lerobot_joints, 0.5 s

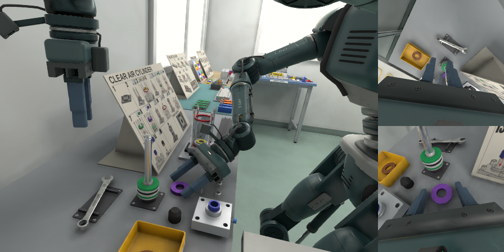R joints 66 1 -116 85 -1 -51 -82, 467 151 798, 68 49 -55, 59 -81 0, 64. L joints 99 31 -105 51 101 -88 -138, 613 300 1011, 0 1 -100, 39 -92 -1, 25. Torso joints 411. Base. Camera 376 608 1143, 16 -92 -37, -98 -20 7
{"right_j1.pos": 65.8, "right_j2.pos": 1.3, "right_j3.pos": -115.6, "right_j4.pos": 84.6, "right_j5.pos": -1.5, "right_j6.pos": -50.8, "right_j7.pos": -82.0, "right_grip.pos": 58, "left_j1.pos": 99.5, "left_j2.pos": 31.4, "left_j3.pos": -104.5, "left_j4.pos": 51.2, "left_j5.pos": 101.5, "left_j6.pos": -87.7, "left_j7.pos": -138.4, "left_grip.pos": 23, "t1.pos": 411.2, "forward.pos": 0.0, "left.pos": 0.0, "turn_left.pos": 0.0}

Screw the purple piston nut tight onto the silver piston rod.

{"right_j1.pos": 65.7, "right_j2.pos": 1.3, "right_j3.pos": -115.6, "right_j4.pos": 84.8, "right_j5.pos": -1.5, "right_j6.pos": -50.9, "right_j7.pos": -82.0, "right_grip.pos": 21, "left_j1.pos": 99.4, "left_j2.pos": 31.5, "left_j3.pos": -104.5, "left_j4.pos": 51.2, "left_j5.pos": 101.5, "left_j6.pos": -87.7, "left_j7.pos": -138.4, "left_grip.pos": 23, "t1.pos": 411.2, "forward.pos": 0.0, "left.pos": 0.0, "turn_left.pos": 0.0}
